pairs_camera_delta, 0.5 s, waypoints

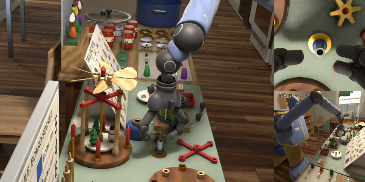R 76 151 1480, -7 91 42, 87 -15 47, 49, tips 0 -36 159, 15 35 161, -15 35 161. Base. Camera 807, 7 -91 -41

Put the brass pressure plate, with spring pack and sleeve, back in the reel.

position x=-4 y=+54 z=+26 rotation rx=-0.3 ry=+0.1 rz=+0.4 grip=+1 thumb thumb_x=+0 thumb_y=+0 thumb_z=+0 index index_x=+0 index_y=+0 index_z=+0 middle middle_x=+0 middle_y=+0 middle_z=+0 | base forward=+0 left=+0 turn_left=+0.0
